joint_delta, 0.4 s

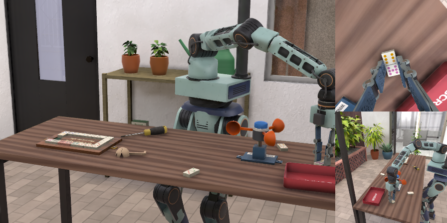R joints -58 73 35 52 -37 64 106, 238 633 30, 0 0 -100, 31 95 0, 27. Torso joints 386. Base. Camera 1825 1140 590, -78 -58 -24, -60 80 0

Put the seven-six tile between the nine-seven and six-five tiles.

R541428530571496518505473 B500500500
